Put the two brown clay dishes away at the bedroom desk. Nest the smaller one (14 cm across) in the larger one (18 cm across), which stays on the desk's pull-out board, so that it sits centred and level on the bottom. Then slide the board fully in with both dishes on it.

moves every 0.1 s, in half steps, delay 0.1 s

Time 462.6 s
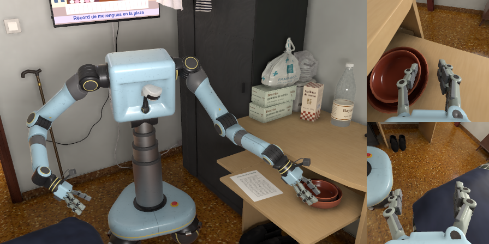C524 R390727549579559487504474404104e321659626 L625703526568563463443514419043e547666617

L424478483497488506463
L401494479497486506500
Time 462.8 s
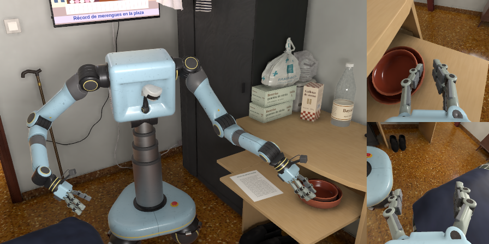C524 R390727549579559487504474404104e321659626 L620699524568564464445512417017e545667617

L387506477495484507500
L384506477495484507500
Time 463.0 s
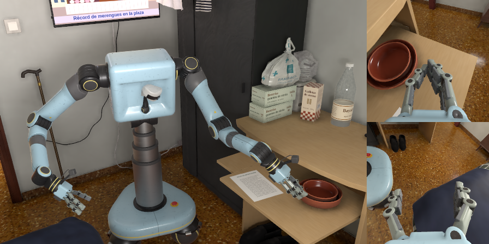C524 R390727549579559487504474404104e321659626 L609699522568565466449509415000e540669615

L385506478495482507500
L385506478495482507500
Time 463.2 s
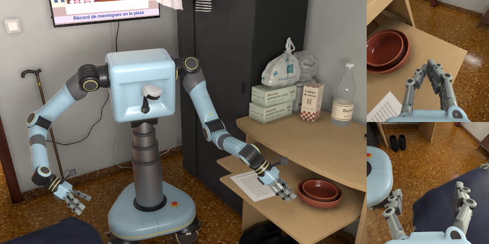C524 R390727549579559487504474404104e321659626 L598700520568566469453506412000e532671613

L385510478495484507500
L390516478495484507500
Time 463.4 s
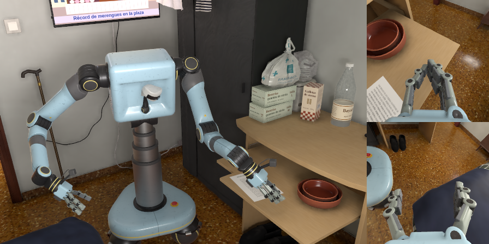C524 R390727549579559487504474404104e321659626 L586701518569567472459503409000e524672610

L413538484497486506500
L440560488497490506500
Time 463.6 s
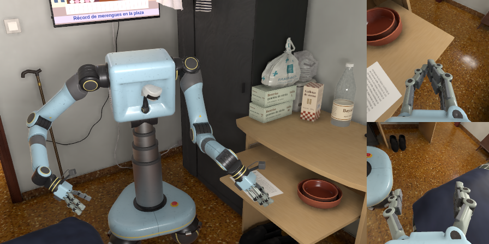C524 R390727549579559487504474404104e321659626 L575703516568568474464501407000e517672608

L472580499
L492582502
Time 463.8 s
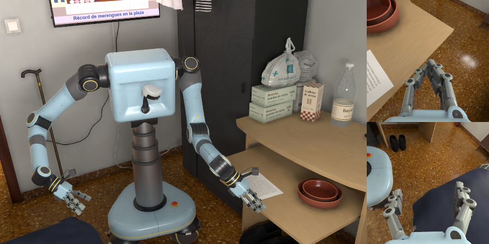C524 R390727549579559487504474404104e321659626 L570710515568569476467499406000e513671606

L505566504
L504544503
